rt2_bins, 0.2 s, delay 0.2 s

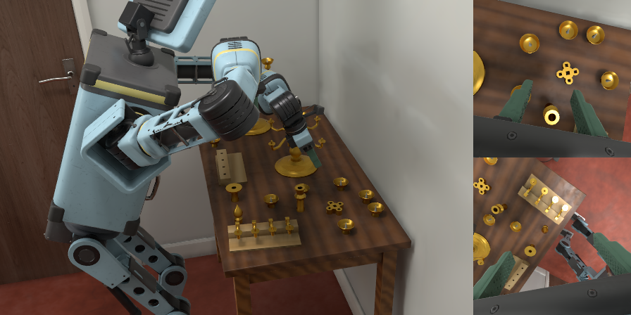R 338 -150 383, 0 0 -100, -70 -71 0, 110. L 572 -24 173, 42 -1 -91, -3 -100 -1, 54. Base. Camera 179 -1474 1055, 9 86 -50, 99 -15 -8

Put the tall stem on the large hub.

0 128 128 128 128 128 128 0 101 127 106 126 105 124 130 128 128 128
